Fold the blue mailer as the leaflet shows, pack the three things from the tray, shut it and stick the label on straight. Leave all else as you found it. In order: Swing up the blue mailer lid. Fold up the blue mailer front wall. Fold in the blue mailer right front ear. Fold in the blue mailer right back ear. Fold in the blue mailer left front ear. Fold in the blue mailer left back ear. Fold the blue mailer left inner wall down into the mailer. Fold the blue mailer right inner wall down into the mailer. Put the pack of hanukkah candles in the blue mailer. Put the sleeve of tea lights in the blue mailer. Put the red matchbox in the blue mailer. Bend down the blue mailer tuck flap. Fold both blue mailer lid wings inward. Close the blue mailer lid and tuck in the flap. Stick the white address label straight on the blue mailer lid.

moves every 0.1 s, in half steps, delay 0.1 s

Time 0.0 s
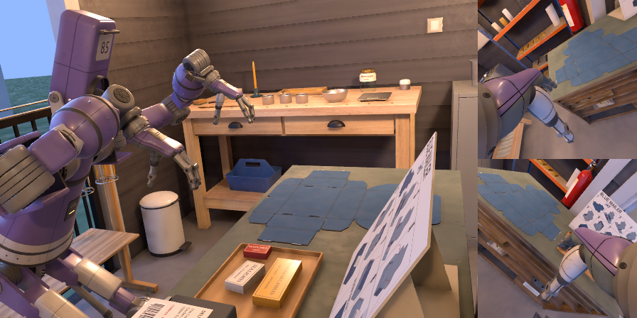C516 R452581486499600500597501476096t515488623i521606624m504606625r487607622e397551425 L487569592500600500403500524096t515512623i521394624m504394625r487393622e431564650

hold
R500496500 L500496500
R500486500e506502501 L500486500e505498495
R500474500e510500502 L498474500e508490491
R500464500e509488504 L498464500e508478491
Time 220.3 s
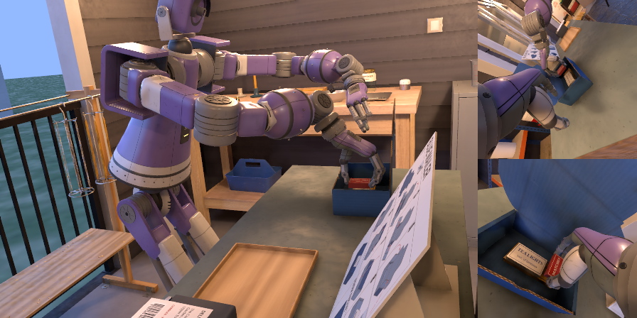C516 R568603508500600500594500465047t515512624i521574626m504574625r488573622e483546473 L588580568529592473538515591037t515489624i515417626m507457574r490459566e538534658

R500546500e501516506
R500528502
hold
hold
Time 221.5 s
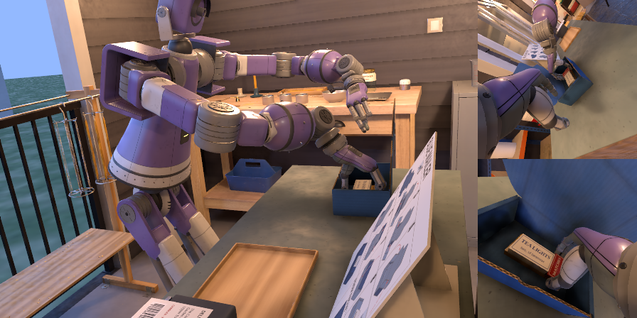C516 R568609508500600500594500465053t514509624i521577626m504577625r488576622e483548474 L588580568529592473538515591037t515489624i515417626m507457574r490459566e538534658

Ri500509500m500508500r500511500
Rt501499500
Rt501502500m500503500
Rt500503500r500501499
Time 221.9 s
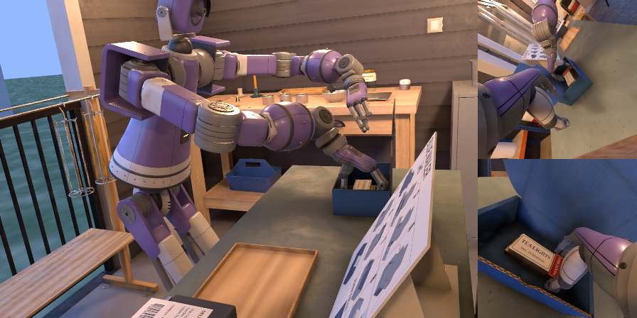C516 R568609508500600500594500465063t515507624i521586626m504585625r488586622e483548474 L588580568529592473538515591037t515489624i515417626m507457574r490459566e538534658

Rt500502500
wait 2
R498478500
R498456500
R498442500
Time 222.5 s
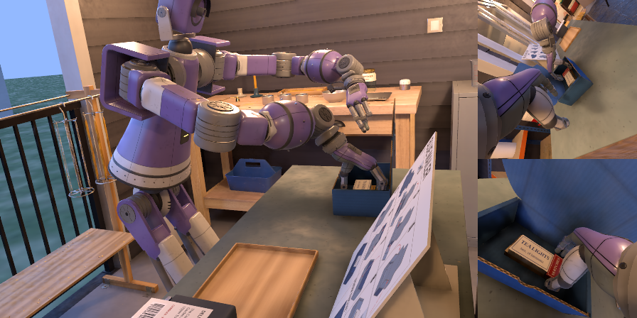C516 R568605508500600500594500465062t515508624i521586626m504585625r488586621e483546473 L588580568529592473538515591037t515489624i515417626m507457574r490459566e538534658

R498448502
R498468500
R500490500
R500500500
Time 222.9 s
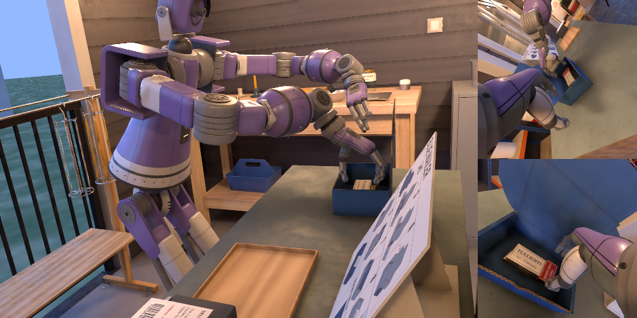C516 R568598508500600500594500465062t515508624i521586626m504585625r488586621e483543472 L588580568529592473538515591037t515489624i515417626m507457574r490459566e538534658

hold
R500494500t500504500i500499500m500497500r500497500 L500500498t500497500i500503500
R498466500t500509500i500493500m500492500r500491500 L494506487t500494500i500505500
R496434501t500511500i500489500m500490500r500489500e502462490 L489512473498498500500i500505500
R498414502t500505500m500495500r500495500 L487514465498496500500t500496500i500505500
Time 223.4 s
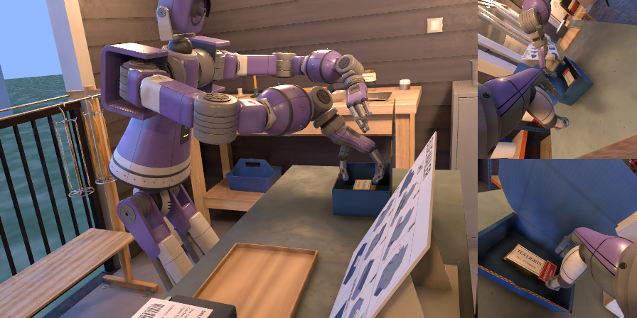C516 R568593508500600500594500465052t515514624i521581626m504580625r488580621e483540471 L587581567529592473538515591031t515485624i515421626m507457574r490459566e539535657

R502410500t500503500m500496500r500497500 L487514465t500497500i500504500
R504408499i500498499m500499500 L487514465500498500500t500499500
R506402499t501509499i500494499m500496499 L486516467500498500500t500492499i501509499m500500498r500500498
R506398499t500499500i500499500m500499500e509444504 L486514467500496500500t500499500i500502500m499500500r500501500
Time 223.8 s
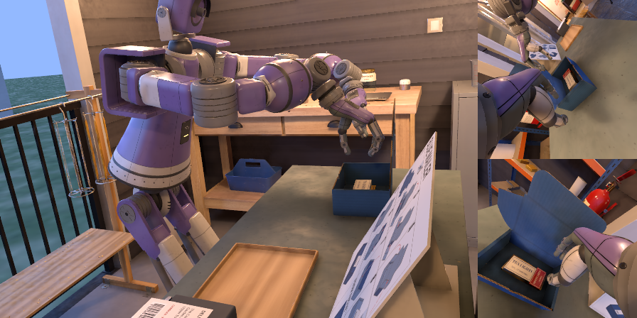C516 R568574508500600500594500465041t515518624i521574625m504575625r488575621e484531471 L585584559530592473536516592026t515482624i515426626m507457574r490459566e540536653

R506396499t500506500i500497500m500498500e511442508 L487514465i500499500m500500501
R513398496502500502500t499498500i500503500m500501500e514444513 L487514465500496500500r500500501
R524406493501500504500t500499500m500501500e520450522 L487516465t500501500
R548428483501500504500e530460534 L486514467500498498500
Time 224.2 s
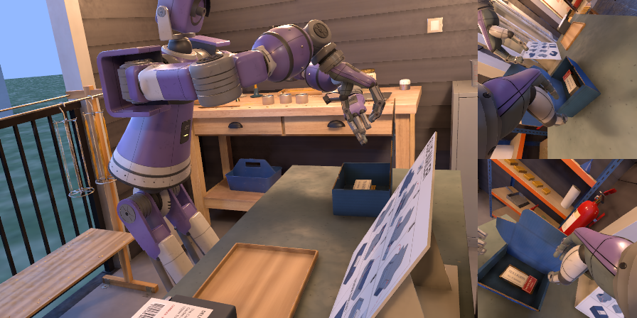C516 R570553507499600501594501465036t515522624i521573625m504573625r488575621e487519474 L582587552530592474533515593024t515481624i515427625m506457574r490460566e542537649

R573452474501500504500e543468551 L487512465500498498500
R585482470503500507500 L488516467500496500500
R579494471503500507500 L490512467
R549502481 L492508480
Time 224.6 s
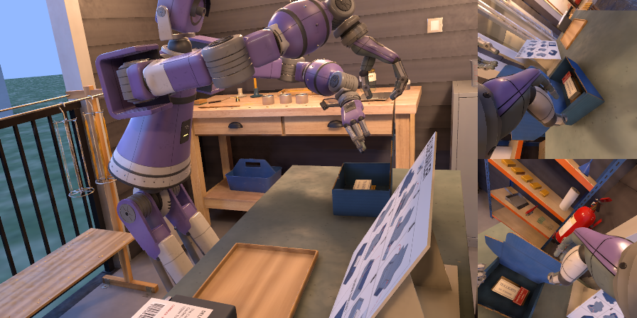C516 R585544502494600503594506466039t515520624i521574625m504574625r488575621e497514486 L579590545531592475531515594024t515481624i515426625m507457575r490460566e544538644

hold
hold
hold
hold
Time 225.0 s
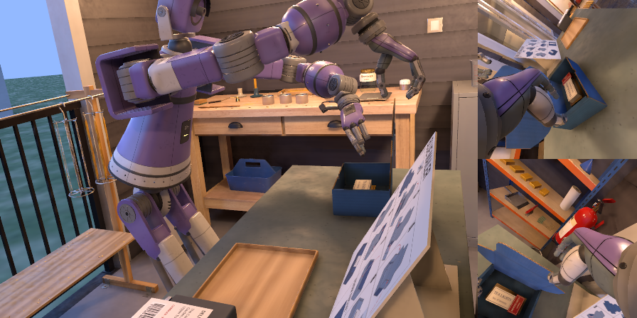C516 R588544501494600503594507466039t515520624i521574625m504574625r488575621e498514488 L578591543531592475531515594024t515481624i515426625m507457575r490460566e544538644

R502502500
L502500502
hold
hold
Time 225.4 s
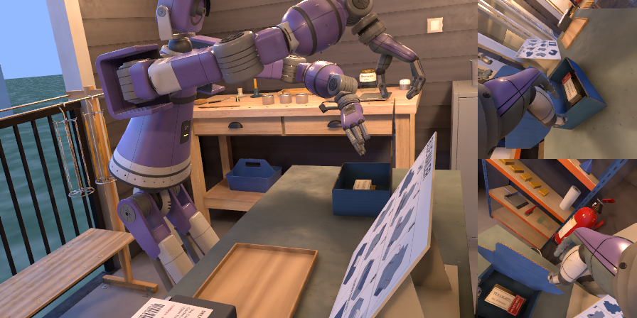C516 R589544501494600503594507466039t515520624i521574625m504574625r488575621e498514489 L578591543531592475531515594024t515481624i515426625m507457575r490460566e544538644

hold
R500512500t500504500i500496500m500495500r500496500 L502524500t500495500i500505500
R500522500 L502548500
R500530502t500504500i500496500m500495500r500496500 L500562502i500505500e500522492
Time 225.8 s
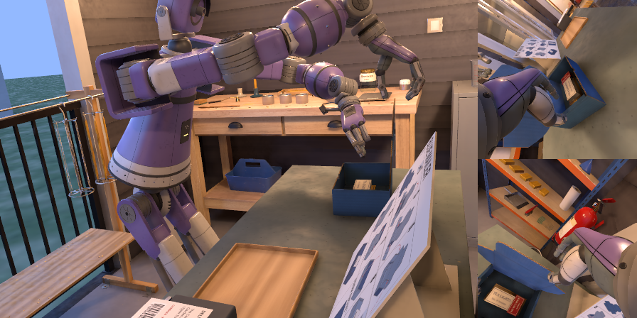C516 R589547501494600503594507466033t515523624i521571625m504570625r488572621e498515488 L579596543531592475531515594019t515477624i515430625m507457575r490460566e544540643

R500526502t500503500i500496500m500497500r500496500 L500556500t500499500i500502500
R498526502t500499500i500501500m501500500r500496500 L500550500t500493499i500508498m500500498r500500498
R498526500t500508498i500496499m500498499 L500544500t500501500i500501500m499500500r500500499
R498528500t500501500i500499500m500499500 L500534502500498500500t500494499i500506499m500500499
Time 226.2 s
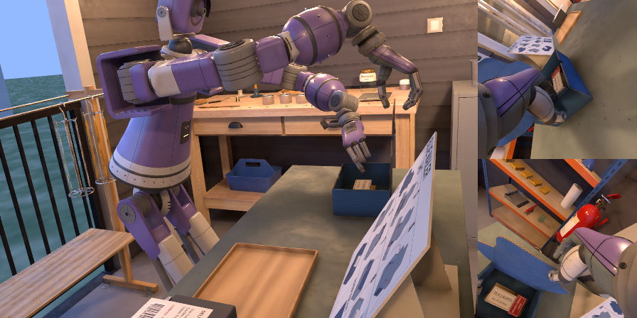C516 R588553501494600503594507466027t515526624i521569625m504568625r488568621e498519487 L579606543531592474531515594012t515473624i516436625m506457572r490460565e543545641

R500524502t500504500i500498500 L500526502t499501501i499497501m500500502r500500501
R502516500t501512497i499493499m500496499 L499526504m500500503
Rt500499500i500499500m500500501 Lt500502501m500500505
Rt500502500i500498500m500499500 Lt500501500i500498500m500500506
